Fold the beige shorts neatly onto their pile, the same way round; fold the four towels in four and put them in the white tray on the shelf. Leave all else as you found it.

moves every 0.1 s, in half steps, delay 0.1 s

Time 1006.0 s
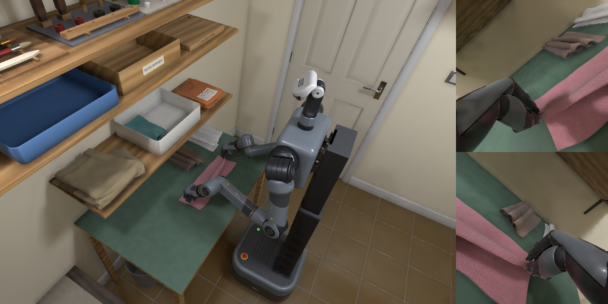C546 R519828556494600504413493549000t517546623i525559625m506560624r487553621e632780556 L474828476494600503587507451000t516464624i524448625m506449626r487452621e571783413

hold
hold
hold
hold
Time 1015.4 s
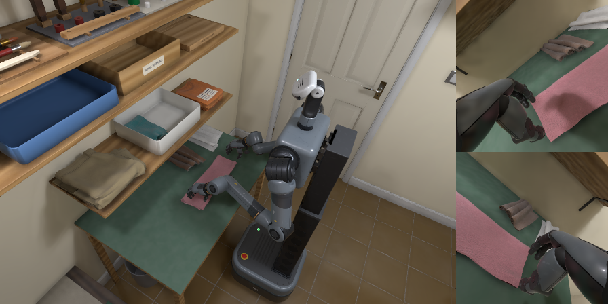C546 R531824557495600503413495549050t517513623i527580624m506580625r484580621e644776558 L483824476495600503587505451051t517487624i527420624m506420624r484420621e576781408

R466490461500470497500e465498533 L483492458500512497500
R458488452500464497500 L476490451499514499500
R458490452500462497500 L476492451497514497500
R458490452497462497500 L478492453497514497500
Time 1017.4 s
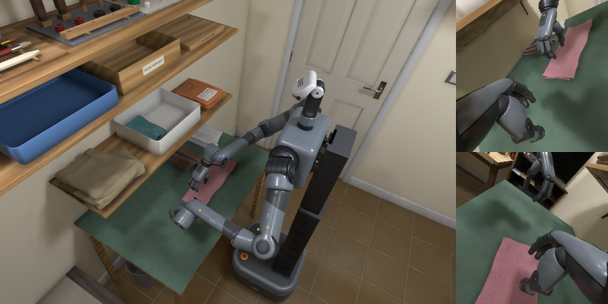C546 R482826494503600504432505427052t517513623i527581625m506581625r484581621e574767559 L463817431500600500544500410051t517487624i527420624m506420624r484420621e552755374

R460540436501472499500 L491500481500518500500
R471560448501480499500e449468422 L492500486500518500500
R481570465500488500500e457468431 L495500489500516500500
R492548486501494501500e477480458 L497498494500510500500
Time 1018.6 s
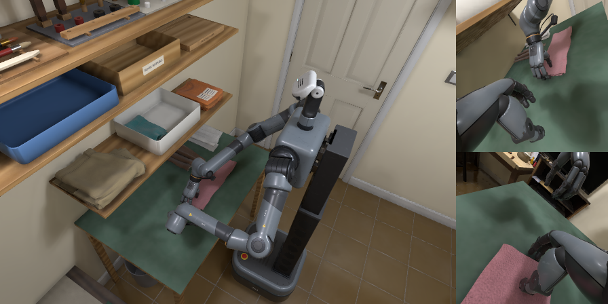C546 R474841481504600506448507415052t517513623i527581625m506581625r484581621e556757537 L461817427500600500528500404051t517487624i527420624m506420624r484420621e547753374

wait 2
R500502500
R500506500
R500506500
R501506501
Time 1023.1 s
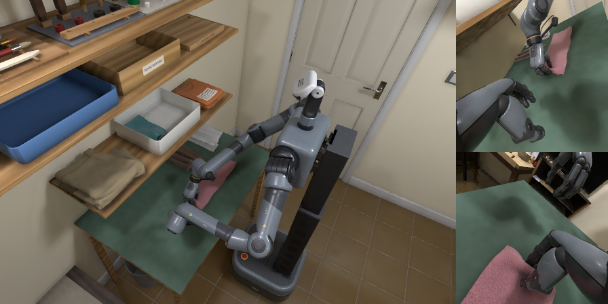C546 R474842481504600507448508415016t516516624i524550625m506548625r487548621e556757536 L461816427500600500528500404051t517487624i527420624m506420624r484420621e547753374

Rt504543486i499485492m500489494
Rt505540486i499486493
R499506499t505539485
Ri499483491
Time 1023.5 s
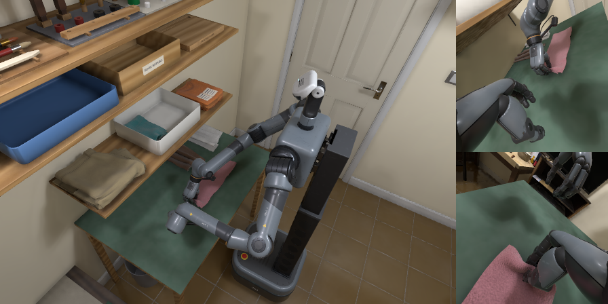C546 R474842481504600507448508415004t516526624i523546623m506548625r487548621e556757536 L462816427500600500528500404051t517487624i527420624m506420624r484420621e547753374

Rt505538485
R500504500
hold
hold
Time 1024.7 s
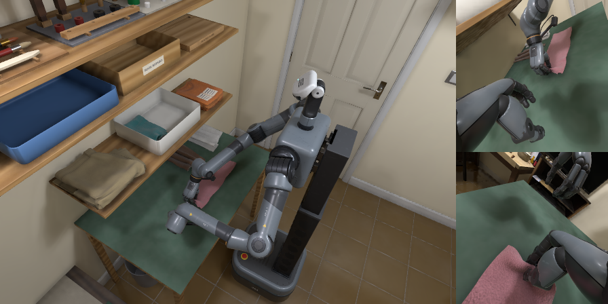C546 R474841481504600507448507415003t516528624i523547624m506548625r487548621e556757536 L461816427500600500528500404051t517487624i527420624m506420624r484420621e547753374

R511460517490500504500e509496568
R513460520491500503500
R515460522493500504500
R513462523493498504500
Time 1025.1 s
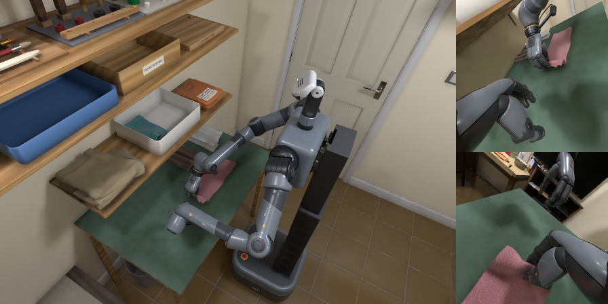C546 R476833485501600501448501415003t516529624i524548624m506548625r487548621e558757549 L461817427500600500528500404051t517487624i527420624m506420624r484420621e547753374

R516466526493498504500
R516468529493498504500
R515466530493498504500e527506541
R516468529491498503500
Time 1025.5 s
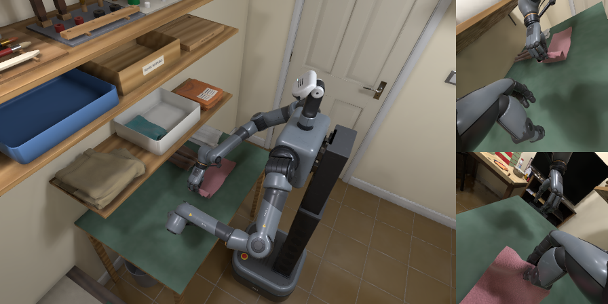C546 R479825490497600495449495414003t516529624i524548624m506549626r487548621e563757560 L461817427500600500528500404051t517487624i527420624m506420624r484420621e547753374

R517470530491498503500
R517470530493498504500
R519472532494498503500
R517474530494498503500
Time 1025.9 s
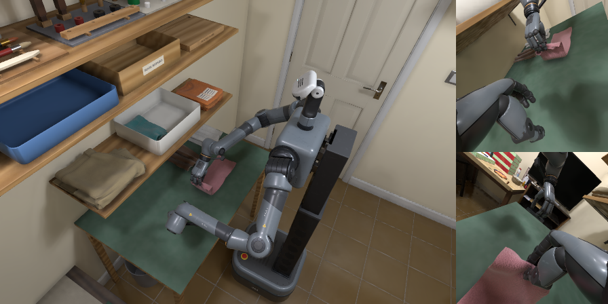C546 R483819496494599490450488414003t516529624i524548624m506549626r487548621e569757569 L461817427500600500528500404051t517487624i527420624m506420624r484420621e547753374

R511484520
L500500500
R500500500
hold
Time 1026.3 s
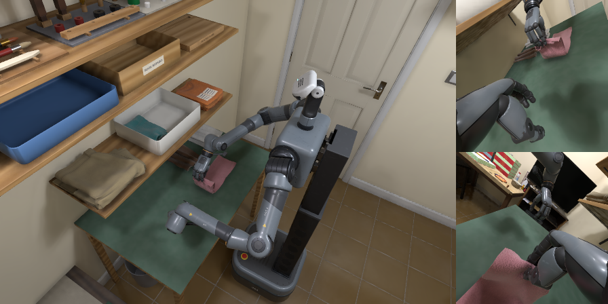C546 R485816500493599488451486414003t516529624i524548624m506549626r487548621e573757574 L461817427500600500528500404051t517487624i527420624m506420624r484420621e547753374

hold
hold
hold
hold
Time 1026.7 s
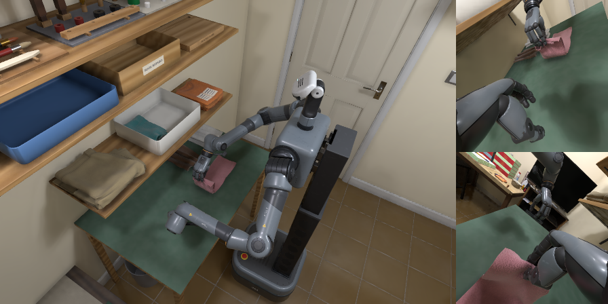C546 R485816500494599488451486414003t516529624i524548624m506549626r487548621e572756574 L461817427500600500528500404051t517487624i527420624m506420624r484420621e547753374

R501498501499500501500
R509488516494500503500
R517476530491500505500
R523474539490500507500
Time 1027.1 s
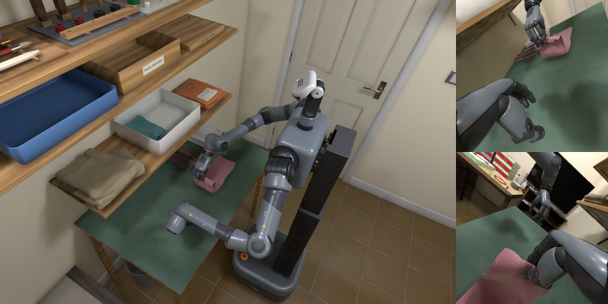C546 R486814502492599485451483415003t516529624i524548624m506549626r487548621e574757575 L461817427500600500528500404051t517487624i527420624m506420624r484420621e547753374

R524478540490498507500
R521486540491498505500
R520492539490500504500i498480490
R523496539489500505500
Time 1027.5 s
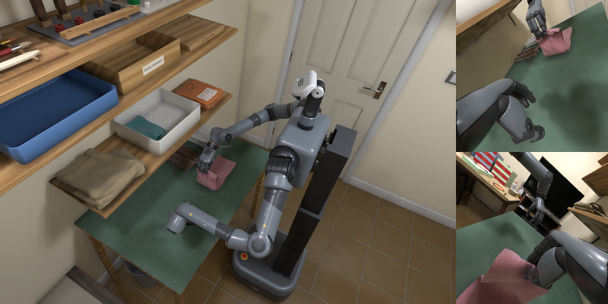C546 R490810510487597478452475416003t516530623i524549624m506549626r487548621e583756582 L461817427500600500528500404051t517487624i527420624m506420624r484420621e547753374

R524500543489500505500
R525500545489498505500
R525502545489498505500
R524502543490500507500
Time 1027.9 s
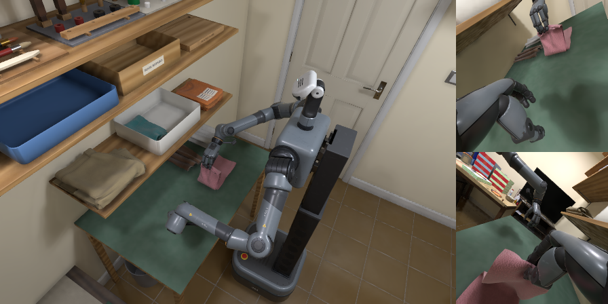C546 R495809519483594470454465418003t516530623i524549624m506549626r487548621e592756587 L461817427500600500528500404051t517487624i527420624m506420624r484420621e547753374

R523504542491500505500
R524506540490500504500
R523512542490500504500
R523518542491500505500
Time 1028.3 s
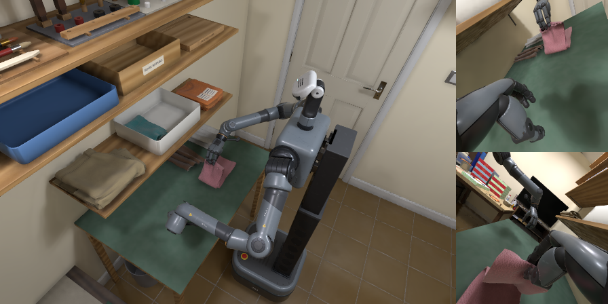C546 R500810528479591463455458421003t516530623i524549625m506550626r487548621e601757589 L461817427500600500528500404051t517487624i527420624m506420624r484420621e547753374

R521524540491500505500
R521526538491498503500e521508496
R520526536491498503500e517508495
R520528536493500504500e517510492
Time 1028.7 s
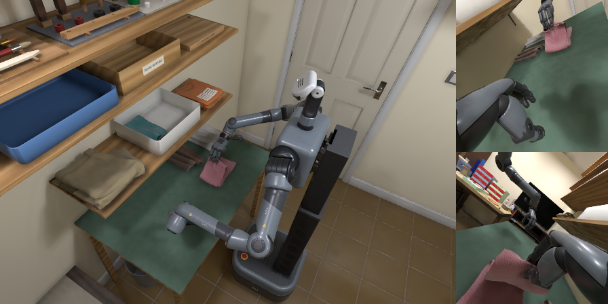C546 R505815536476587457457451424003t516530623i524549625m506550626r487548621e607759588 L461817427500600500528500404051t517487624i527420624m506420624r484420621e547753374

R519528535494500503500
R519530535496500501500
R519532532496500501500
R517534530496500501500
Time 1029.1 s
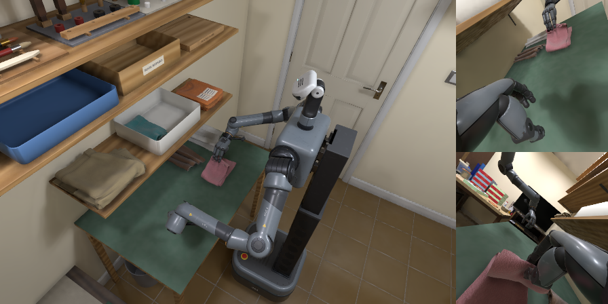C546 R509821544474585454458447426003t516531623i524549625m506550626r487548621e610761586 L461817427500600500528500404051t517487624i527420624m506420624r484420621e547753374

R516534529497500503500
R516534529
R516536526
R515538525
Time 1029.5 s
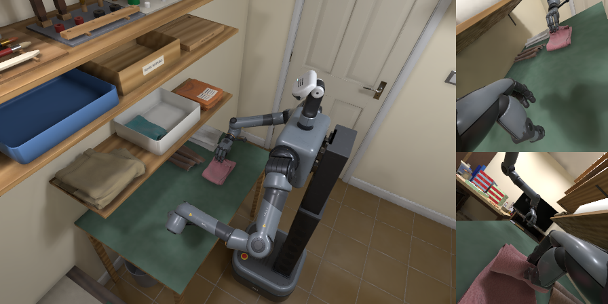C546 R512829550473584452459445427003t516531623i524549625m506550626r487548621e611764584 L461817427500600500528500404051t517487624i527420624m506420624r484420621e547753374

R512536522
R507524513
hold
hold
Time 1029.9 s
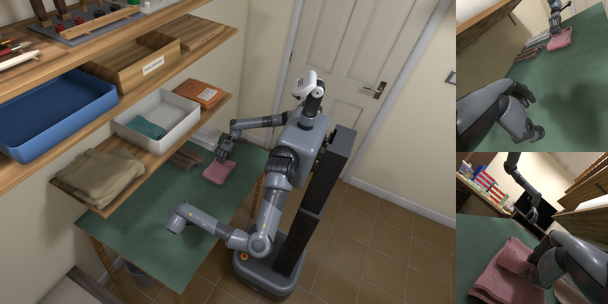C546 R514835553473584452459445427003t516531623i524549625m506550627r487548621e610766582 L461817427500600500528500404051t517487624i527420624m506420624r484420621e547753374

hold
hold
hold
R501500501
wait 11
R500502500509500495500
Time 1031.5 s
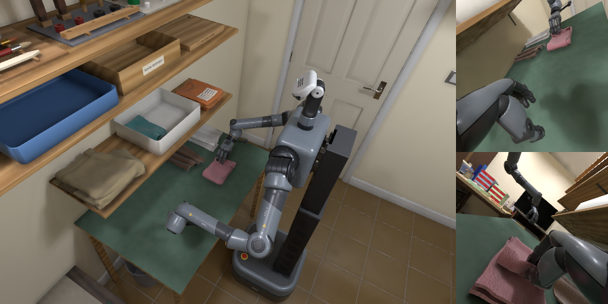C546 R514835554473584453459445427003t516531623i524549625m506550627r487548621e610766582 L461817427500600500528500404051t517487624i527420624m506420624r484420621e547753374

R500506500517500489500
R500508500522500488500e501478521
R501510499520500489500e498478521
R500506500513500493500
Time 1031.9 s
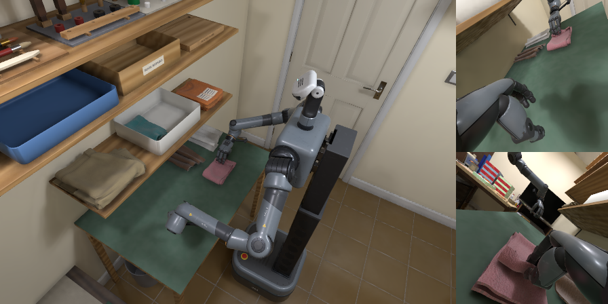C546 R515837554480591463455458421003t516530623i524549624m506550626r487548621e610763585 L461817427500600500528500404051t517487624i527420624m506420624r484420621e547753374

hold
hold
hold
R501502501506500497500t505533487i498482491m500489493r500501500
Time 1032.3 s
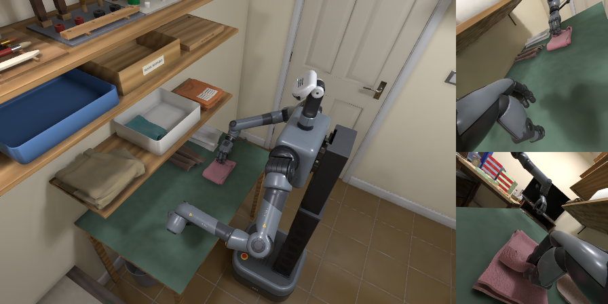C546 R515837554481592467455462420003t516530623i524549624m506550626r487548621e610761586 L461817427500600500528500404051t517487624i527420624m506420624r484420621e547753374

R503502503509500495500t503519493i500495497m500501497r499509501
R504500504510500493500t501500499i501514501m500514499r499516501
R504500504510500493500t501490500i502520501m500517499r498526502
R501500504510500496500t501487501i502522499m500520499r498520500
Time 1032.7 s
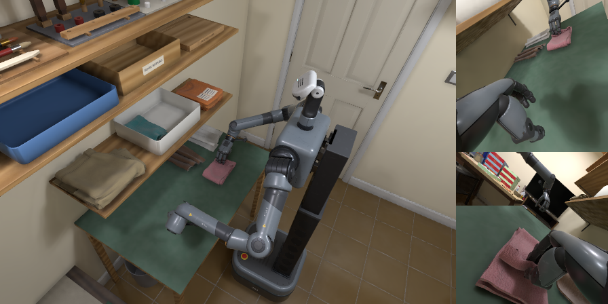C546 R515837555485595472453469417009t517532623i524556625m506558625r486558622e610760588 L461817427500600500528500404051t517487624i527420624m506420624r484420621e547753374

R503500503510500496500t500488501i502516499m500515499r499514498
R503500503510500493500t500495500i501507499m500507499r500503498
R501500504510500493500t500499500i500501500m500501500
R501500504511500495500t500501500m500498500r500498500
